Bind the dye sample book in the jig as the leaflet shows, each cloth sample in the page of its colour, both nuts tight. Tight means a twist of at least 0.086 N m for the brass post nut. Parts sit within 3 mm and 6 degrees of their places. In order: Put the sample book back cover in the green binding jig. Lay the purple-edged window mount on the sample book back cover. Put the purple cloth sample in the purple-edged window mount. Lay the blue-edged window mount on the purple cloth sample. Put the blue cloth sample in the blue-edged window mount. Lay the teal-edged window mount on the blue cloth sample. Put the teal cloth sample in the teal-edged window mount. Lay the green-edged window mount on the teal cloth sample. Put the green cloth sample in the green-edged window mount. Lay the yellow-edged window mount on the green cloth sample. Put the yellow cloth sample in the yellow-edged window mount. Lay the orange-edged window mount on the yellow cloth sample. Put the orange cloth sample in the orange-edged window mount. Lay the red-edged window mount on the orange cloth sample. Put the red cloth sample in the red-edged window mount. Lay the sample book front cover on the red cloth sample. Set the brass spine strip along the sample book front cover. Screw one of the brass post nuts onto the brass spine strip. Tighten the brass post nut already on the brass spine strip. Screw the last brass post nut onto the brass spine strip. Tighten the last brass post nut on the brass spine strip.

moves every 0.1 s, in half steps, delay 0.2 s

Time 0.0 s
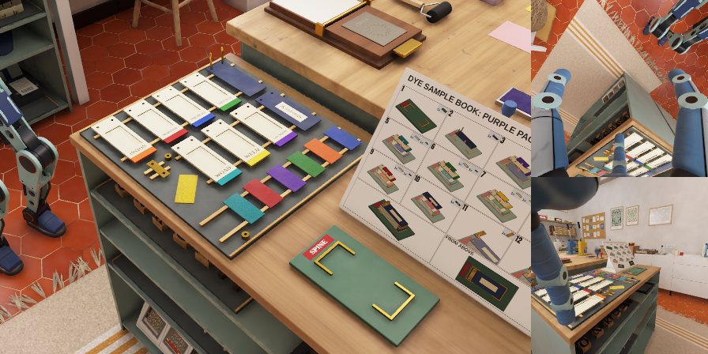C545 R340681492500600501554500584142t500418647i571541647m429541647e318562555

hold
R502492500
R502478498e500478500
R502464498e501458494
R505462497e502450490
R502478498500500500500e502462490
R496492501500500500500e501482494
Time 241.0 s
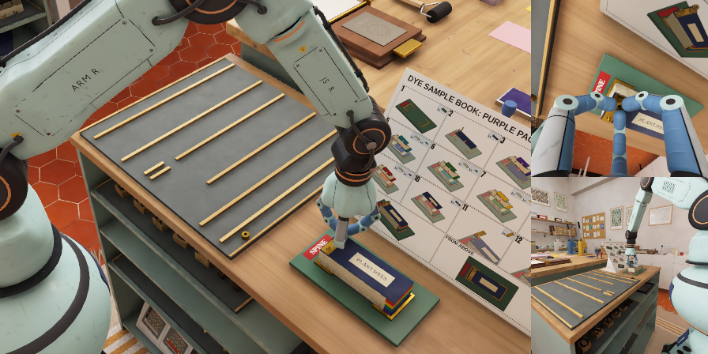C545 R538709421500600500560500420009t500487632i511506632m489507631e482580410

R500506500502604500500
R500506500502602500500
R500506500500606500500
R500506500500604500500
R500506500502604500500
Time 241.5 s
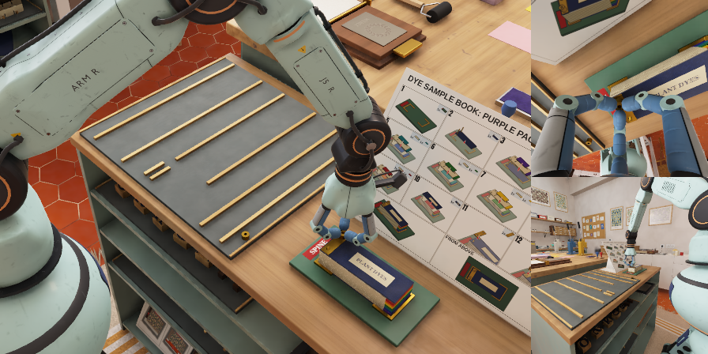C545 R537709421500600500467500406009t500487632i511506632m489507631e482580410

R500506500502598500500
R500506500500562502500
hold
hold
hold
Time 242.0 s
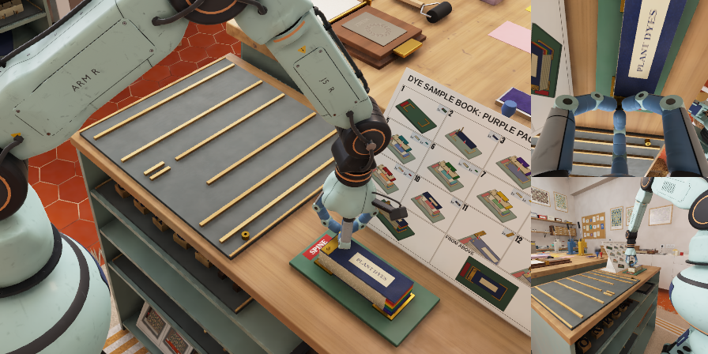C545 R538709421500600500407500463009t500487632i511506632m489507631e482580410

Rt500503498i497499498m502498499
Rt500501500i499500500m501500500
Rt500498500i502501500m498501500
R500506500t500495500i504502500m496502500
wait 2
Rt500498501i502501501m498501501
R500500500m498501501
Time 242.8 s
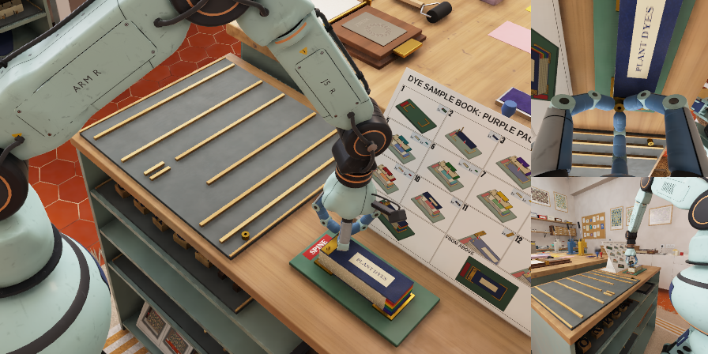C545 R538710421499600500407500464016t500483632i514508632m486508631e483580410

R500500500500478500500i501501501
R500498500500436500500
R500498500500406500500
R500498500500398498500
R500498500500398498500
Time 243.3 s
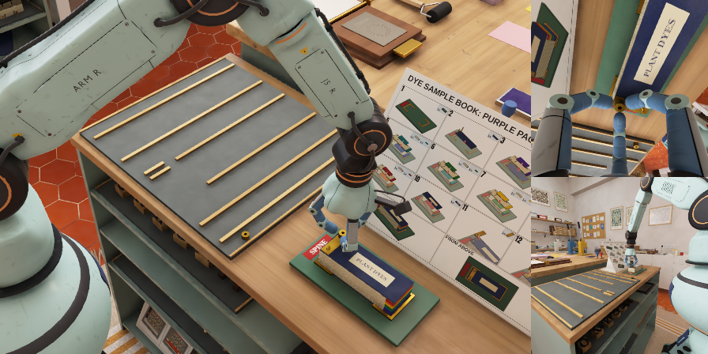C545 R538709421499600500423500436021t500481632i516509633m484509632e483580410

R500496500498398500500i501500500
R500498500498396500500
R500500500500396500500
R500500498500398500500
R500500498500398500500
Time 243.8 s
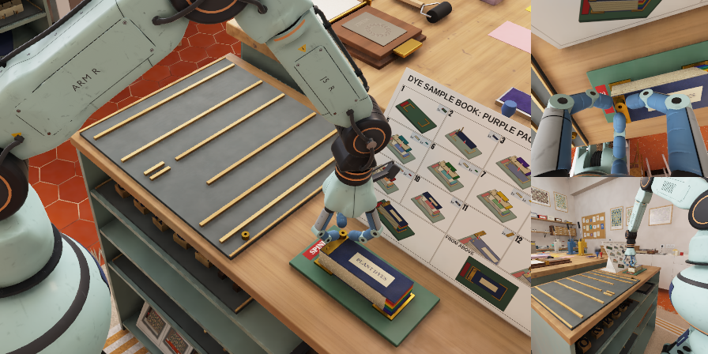C545 R538709421500600500511500401021t500481633i516509633m484509632e482580410

R500500500500398500500
R500500500498396500500
R500500500498396500500
R500500500500396502500
R500500500500396502500
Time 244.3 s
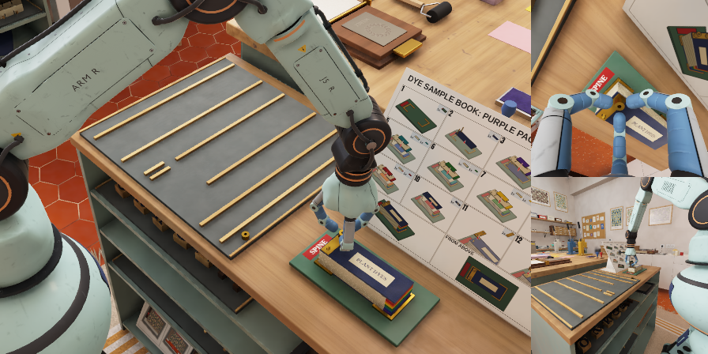C545 R538709421500600500589500454021t500481633i517509633m484509632e482579410

R500500500500398500500
R500500500500396500500
R500500500498396500500
R500500500498398500500
R500500500500398500500
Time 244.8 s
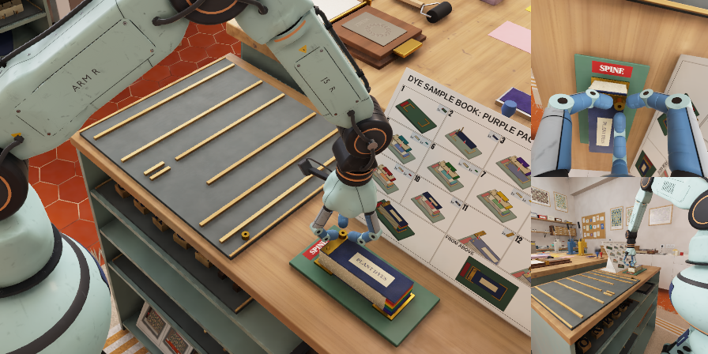C545 R538709421500600500587500550021t500481633i517509633m484509632e482580410

R500500500500398500500
R500500500500398500500
R500500500500398500500
R500502500500396500500
R500502500498396500500
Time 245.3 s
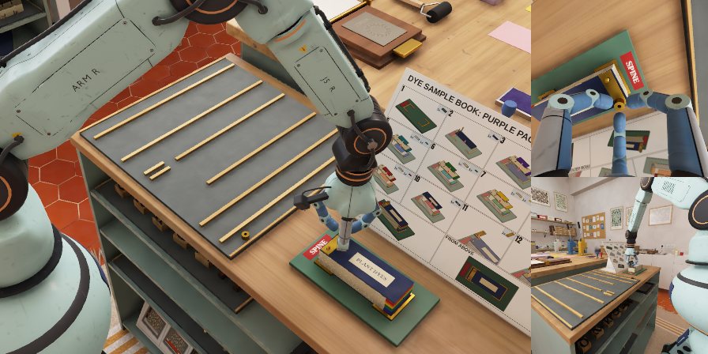C545 R538709421500600500507500600021t500481633i517509633m484509632e482580410

R500502500498396500500
R500502500500398500500
R500502500500398500500
R500502500500398500500
R500504500500396500500
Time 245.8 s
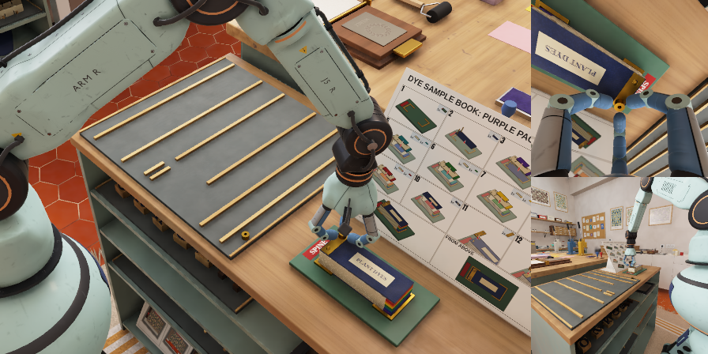C545 R538709421500600500420500561021t500481633i517509633m484509632e482580410

R500502500500420500500
R500500500500464498500
hold
R500500500500500500500
hold
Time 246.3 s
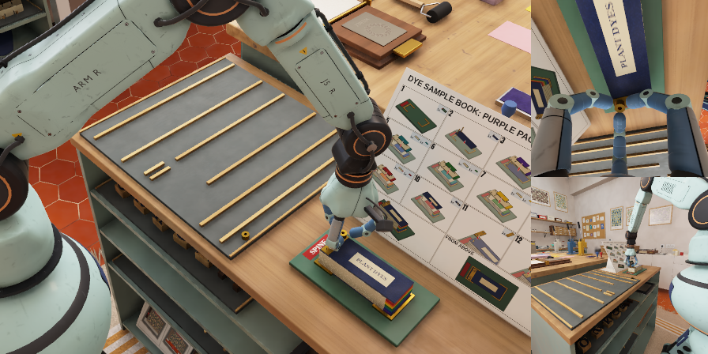C545 R538710421500600500400500499021t500481633i517509633m484509632e483580410

hold
Rt500505500i495498500m504498501
hold
Rt500505500i495498500m504497500
Rt500504500i496498500m504497500
Rt500501499i498498498m502498498
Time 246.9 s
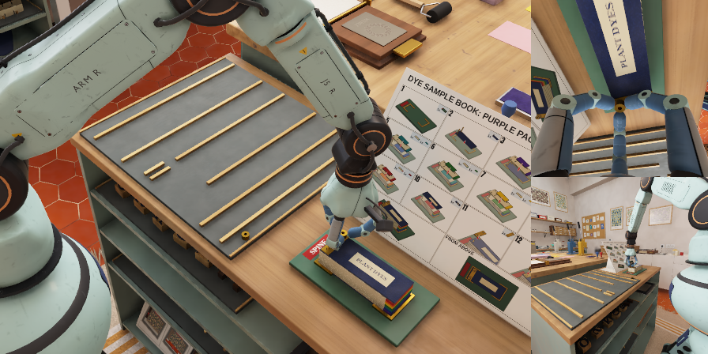C545 R538710421500600500400500499015t500485633i514508633m486508633e483580410

Rt500502497i495497495m505498496
R500500500500524500500i495497496
R500500500500566500500t500502498i496498497m504498497
R500500500500594500500
R500500500500602500500t500503499i495498497m504497497
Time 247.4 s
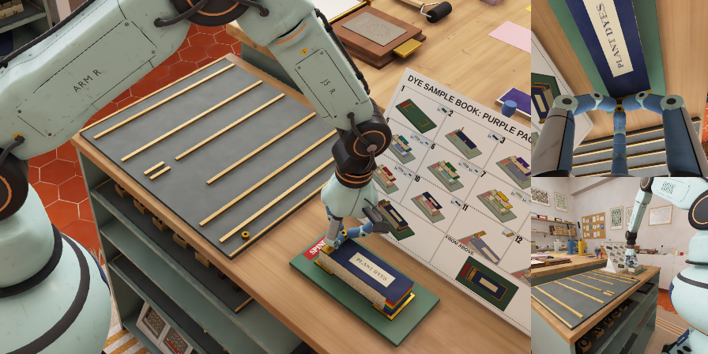C545 R538710421500600500401500514010t500487631i512506632m489507632e483580410

R500498500502602500500t500503498i494498496m505496496
R500498500502602500500
R500500500500602500500
R500500500500602500500
R500498500500602500500
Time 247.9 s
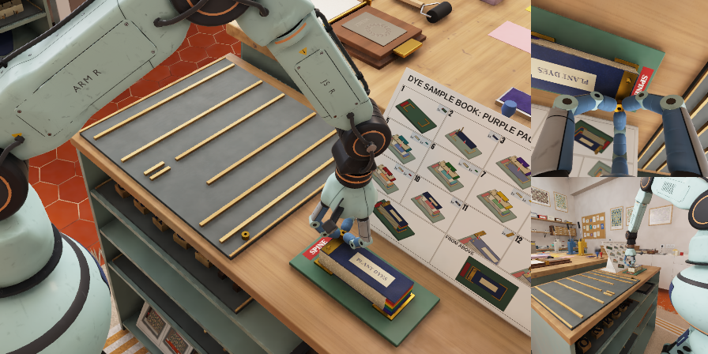C545 R538710421500600500456500590010t500487631i512506632m489507632e483580410

R500498500502604500500
R500500500502604500500
R500500500500604500500
R500500500500604500500
R500498500502604500500
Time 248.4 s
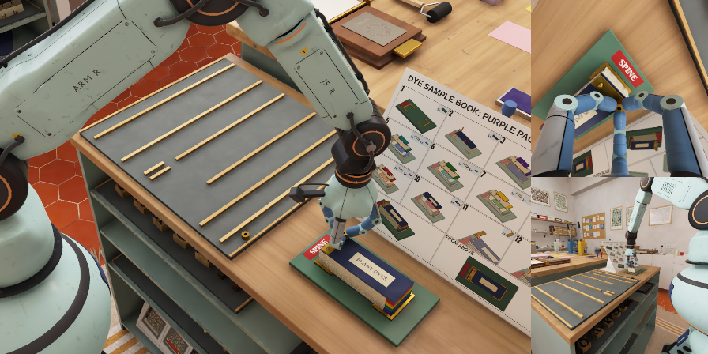C545 R538710421500600500550500587010t500487631i511506632m489507632e483580410

R500498500502602500500
R500500500500602500500
R500500500500602500500
R500498500502604500500
R500498500502604500500
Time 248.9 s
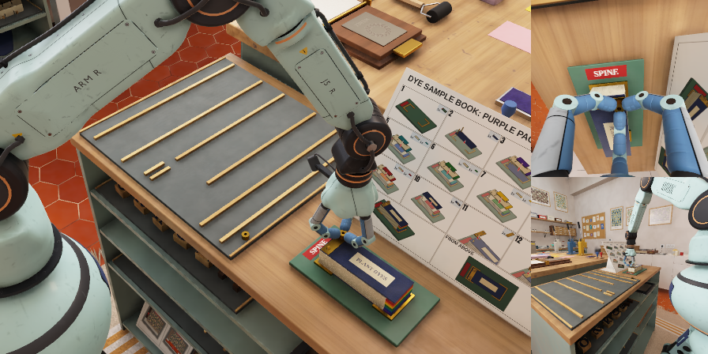C545 R538710421500600500600500506010t500487631i511506632m489507632e483580410

R500500500500602500500
R498500500500604500500
R498500500500604500500
R500498500500604500500m505495496
R500498500500602500500
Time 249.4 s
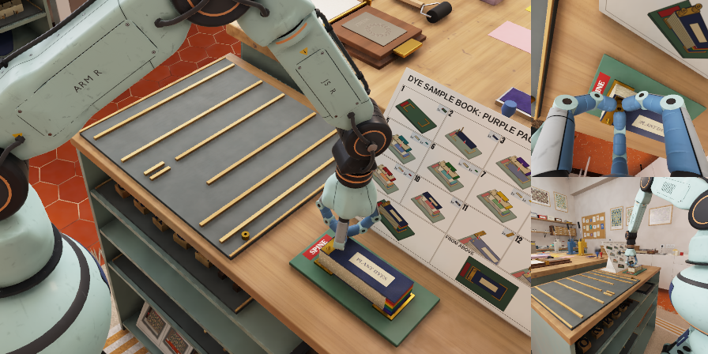C545 R538710421500600500559500420010t500487631i511506632m489507632e483580410

R500500500502602500500
R500500500500602498500
R500498500500604500500i494499497
R500498502500604500500
R500500502500602500500
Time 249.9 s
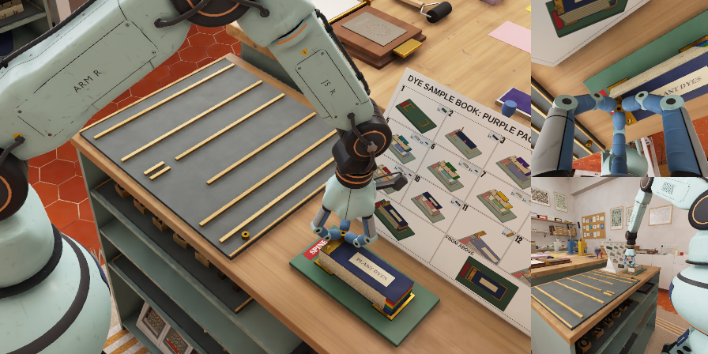C545 R538710421500600500466500406010t500487631i511506631m489506632e483580410

R498500500500602500500
R498500500500580500500i495497497
R500500500500536500500
hold
Rt500502500i498499499m502498498
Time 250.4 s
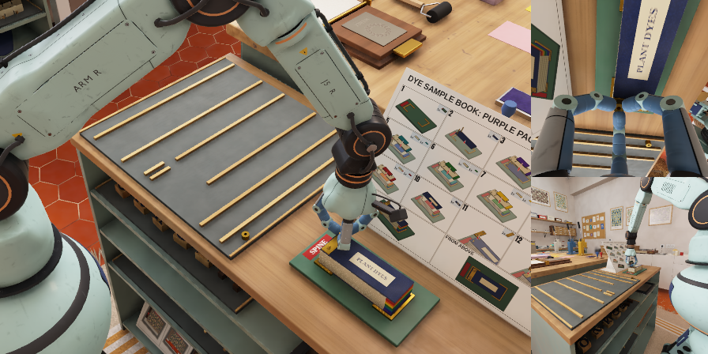C545 R538710421500600500407500463010t500486631i510507631m489506632e483580410

R500500500500500500500
Rt500502499
Rt500501499i499499499m502499499
Rt500500499i499500500m501500500
Rt500498500i502501500m498501500
Rt500496500i503502500m496502500
hold
Ri503502500
Rm498501500
Ri502501501
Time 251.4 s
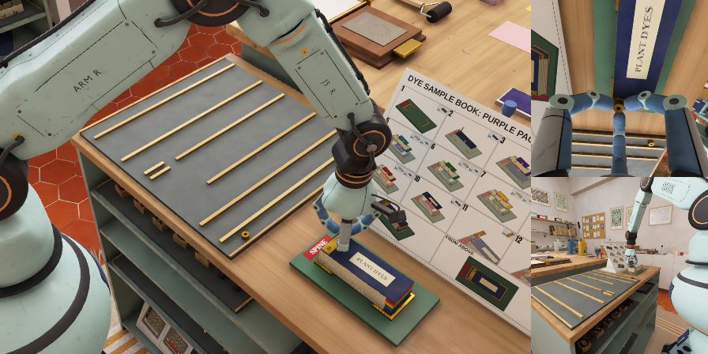C545 R538710421500600500407500464018t500482632i514509632m485508632e483580410

R500498500500476500500t500499501
R500498500500434500500
R500498500500408500500i501500500
R500498500500400500500
R500496500500396500500
R500496500500396500500
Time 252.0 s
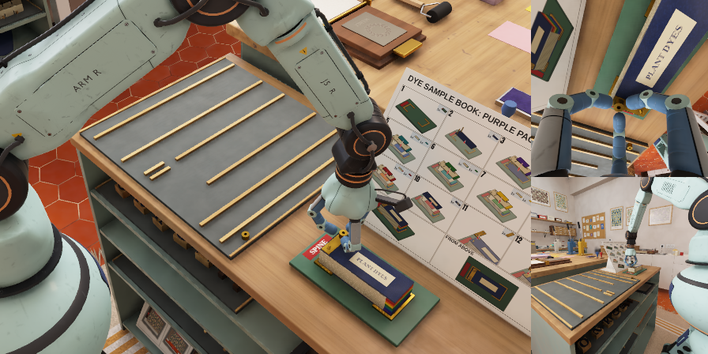C545 R538710421500600500430500429021t500481633i516510633m484509632e483580410

R500498500500396500500
R500500500500396500500
R500500500500396500500
R500500500500396500500
R500500500500396500500
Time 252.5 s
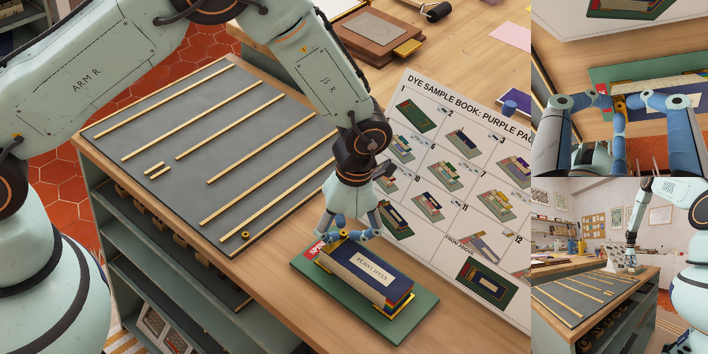C545 R538709421500600500521500402022t500481633i516510632m484509632e482580410

R500500500500398500500
R500500500500398500500
R500500500500396500500
R500500500500396500500
R500500500500398500500
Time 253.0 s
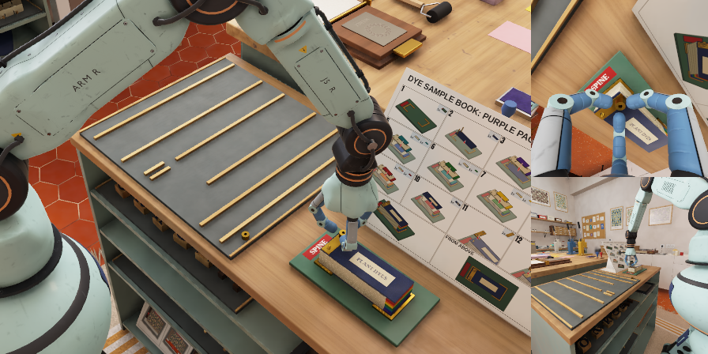C545 R538709421500600500593500464022t500481633i516510632m484509632e482580410

R500500500498398500500
R502500500498398500500
R500500500500398500500
R500500500500396500500
R500500500500396500500
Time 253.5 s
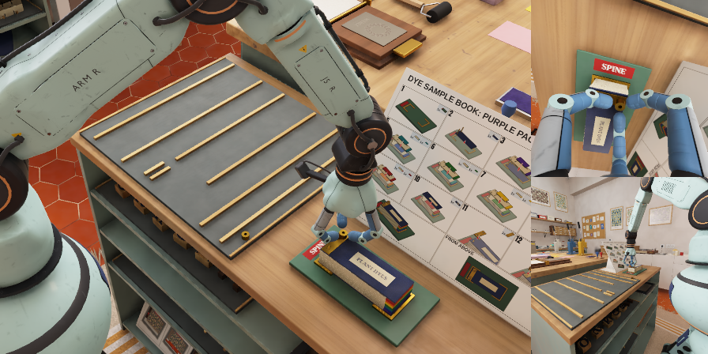C545 R538709421500600500582500558022t500481633i516510632m484509632e482580410

R500500500500396500500
R500500500500398500500
R500500500500396500500
R500502500498396500500
R500502500498396498500
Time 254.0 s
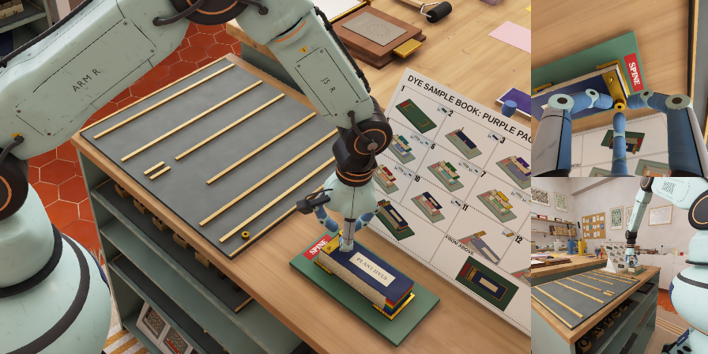C545 R538709421500600500496500600022t500481633i516510632m484509632e482580410

R500502500500398500500
R500502500500398500500
R500504500500398500500
R500502500500398500500
R500502500500420500500
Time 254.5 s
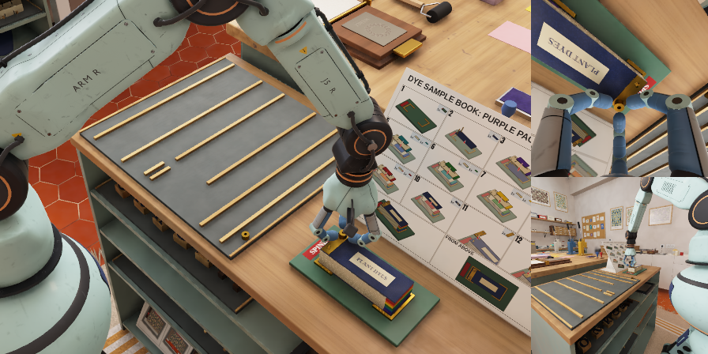C545 R538709421500600500414500552022t500481633i516510632m484509632e483580410

R500502500500462500500
R500500500500490500500
hold
hold
Rt500505500i496497500m504498501
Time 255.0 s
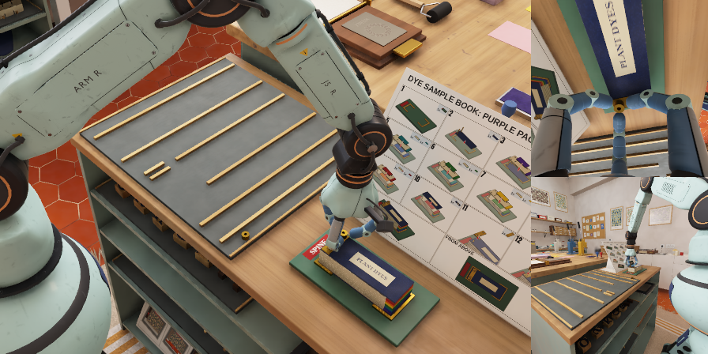C545 R538710421499600500400500498022t500481633i516510632m484509632e483581410

hold
Rt500505500i496498500m504498500
Rt500504500i496498500m504498500
Rt500501499i498499499m503499498
Rt500501498i497498498m504498497
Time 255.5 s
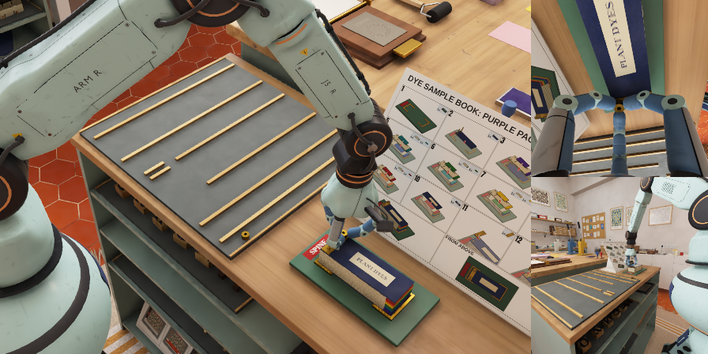C545 R538710421500600500400500498013t500486633i512507632m487507633e483580410

R498500500500524500500t500502497i497498497m504497496
R500500500500566500500
R500500500500594500500t500503498i496499497
R500500500500602500500m504497497
R500498500500604500500t500504498i495498497m505497497
R500498500500604500500
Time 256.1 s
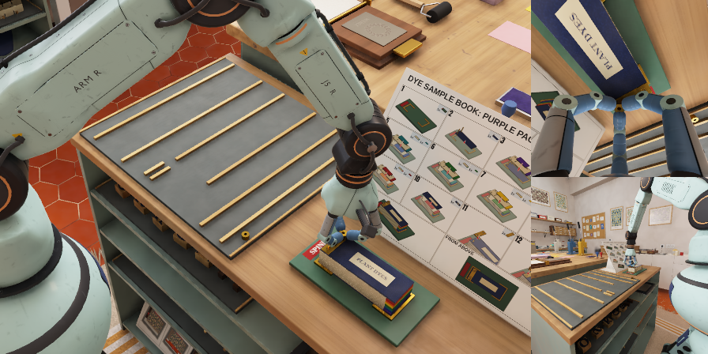C545 R538710421500600500408500540011t500486632i512506632m489507632e483581410

R500500500500602500500
R500500500500602500500m505496497
R500500500500604500500
R500498500502602500500
R500498500502604500500m505496496
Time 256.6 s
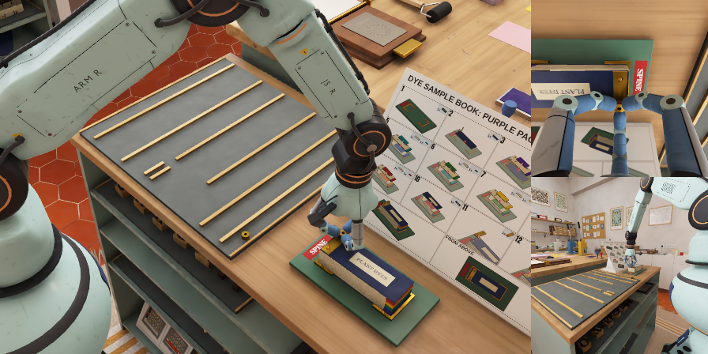C545 R538710421500600500483500599010t500487632i511506631m489507632e483580410

R500500500500604500500
R500500500500604500500
R500500500500602500500
R500500500502604500500
R500498500502602500500i494499497m504495497
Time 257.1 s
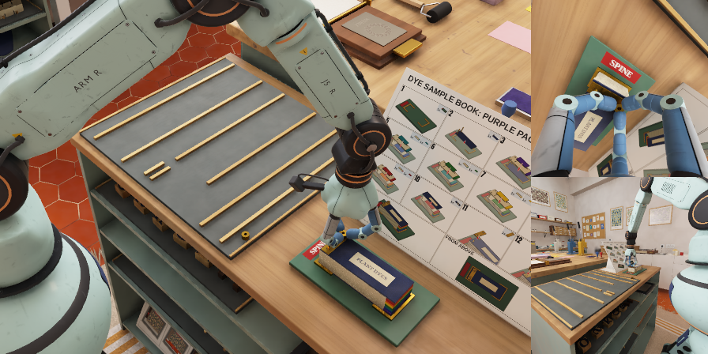C545 R538710421500600500573500569010t500487632i512506632m489507632e483580410

R500498500500602500500
R500500500500604500500
R500500500500604500500
R500500500500602500500
R500500500502602500500
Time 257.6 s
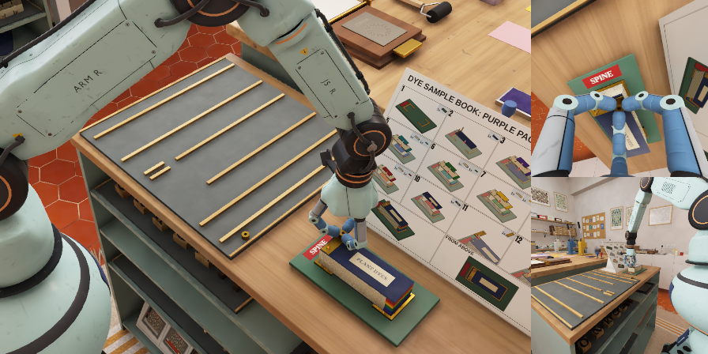C545 R538710421500600500597500477010t500487632i511506632m488506632e483581410

R498498500502602500500
R498498500500604500500
R500500500500602500500
R500500500500602500500i495498496m505497496
R500500500500604500500
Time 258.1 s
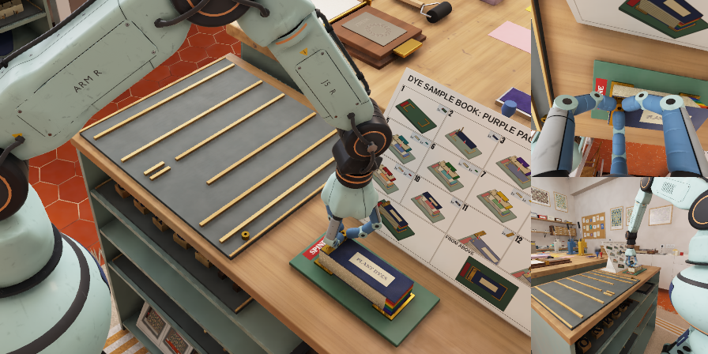C545 R538710421500600500534500406010t500487632i511506632m488506632e483580410

R500500500500604500500
R500498500500604500500
R500498500500604500500
R500500500500604500500
R500500500500578500500
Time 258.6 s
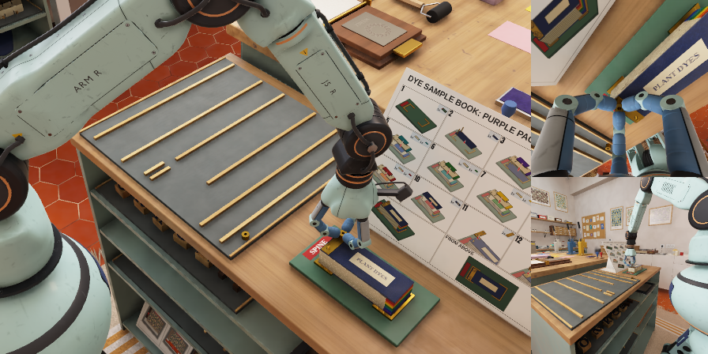C545 R538710421500600500440500420010t500487632i511506631m489506632e483581410

R500500500500536500500
hold
Rt500501499i497499499m503498498
R500498500500500500500
hold
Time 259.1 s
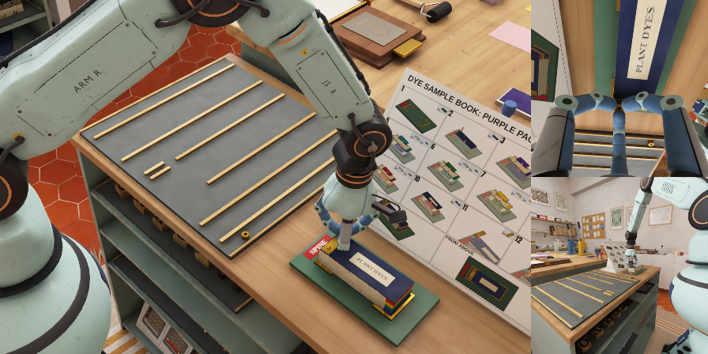C545 R538710421500600500407500464010t500486632i511506631m488506632e483581410

R500500500i497499498
Rt500501499i498499499m501499499
Rt500500501i499500500m501500500
Rt500498500i502501500m498501500
Rt500496500i504502500m496502500
hold
Ri503502500
Rt500499500m499501500
hold
